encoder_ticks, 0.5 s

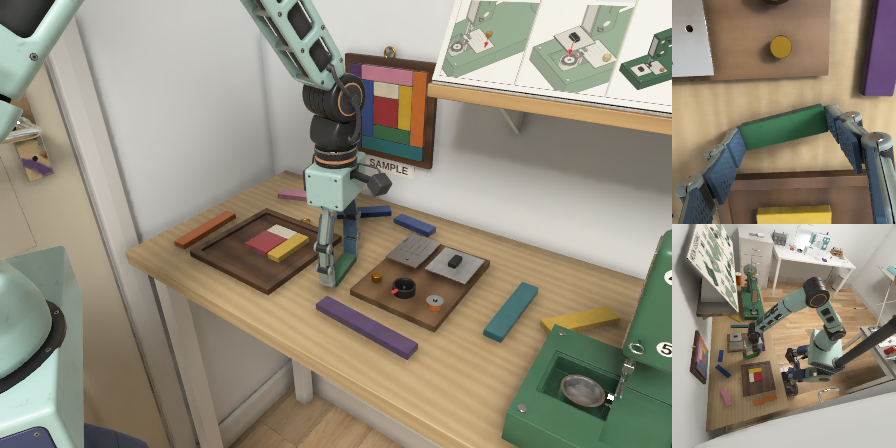R joints -26 41 -5 106 6 33 67, 476 182 783, 0 1 -100, -76 -65 0, 83. Torso joints 311. Base. Camera 202 -432 1248, 35 79 -51, 91 -42 -3
1755,2509,1994,3257,2119,2427,2807,83,311,0,0,2048

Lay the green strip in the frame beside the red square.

1751,2478,1990,3260,2116,2455,2807,76,311,0,0,2048
